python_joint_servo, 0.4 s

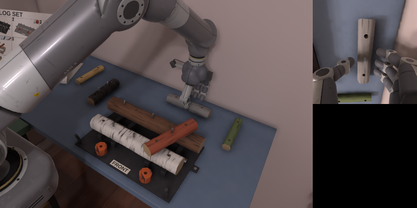R joints 29 50 19 76 -35 64 -23, 704 -195 54, 4 0 -100, 100 -2 4, 52, tips 0 -39 176, 30 37 178, 0 37 178, -30 37 178. Torso joints 725. Base. Camera -12 -451 640, 67 39 -64, 53 -85 3
arm.servo_j([0.503, 0.867, 0.333, 1.326, -0.603, 1.126, -0.402])
arm.gripper.move(0.052)
arm.move_thumb(0.000, -0.039, 0.176)
arm.move_index(0.030, 0.037, 0.178)
arm.move_middle(0.000, 0.037, 0.178)
arm.move_ring(-0.030, 0.037, 0.178)
torso.move(0.725)
base.move(0.000, 0.000, 0.000)

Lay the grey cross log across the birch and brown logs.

arm.servo_j([0.497, 0.898, 0.324, 1.337, -0.598, 1.065, -0.373])
arm.gripper.move(0.053)
